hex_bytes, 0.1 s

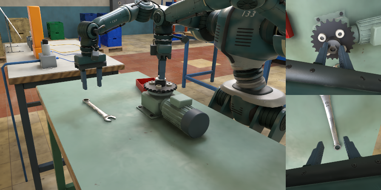R -197 306 883, -1 100 0, -80 0 -60, 51. L 72 258 866, -1 100 0, 6 0 -100, 27. Base. Camera 405, 0 37 93, 100 -1 0

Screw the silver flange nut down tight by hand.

8008008008008008008A68027FC7FA7F97F955AC10800800800
